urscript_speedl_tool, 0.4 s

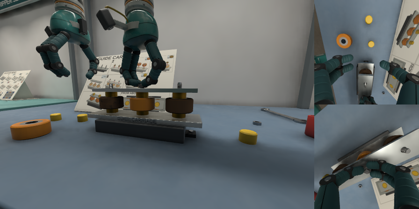R -36 -1 260, 0 100 0, -73 0 69, 8, tips 0 -14 129, 12 8 128, -12 14 131. L -218 -35 315, 1 100 0, 28 -1 96, 58, tips 0 38 136, 12 -37 137, -12 -37 137. Base. Camera 101, 0 14 99, 100 0 0

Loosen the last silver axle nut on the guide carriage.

speedl(in_tool([-0.001, 0.000, -0.001, 0.00, 0.00, 0.07]), a=5) # right
rq_move(255) # right
set_thumb([0.000, -0.015, 0.008]) # right
set_index([0.000, 0.007, 0.006]) # right
set_middle([0.000, 0.020, 0.012]) # right
speedl(in_tool([0.000, 0.000, 0.000, 0.00, 0.00, 0.00]), a=5) # left
rq_move(138) # left
set_thumb([0.000, 0.000, 0.000]) # left
set_index([0.000, 0.000, 0.000]) # left
set_middle([0.000, 0.000, 0.000]) # left
set_base([0.000, 0.000, 0.000])
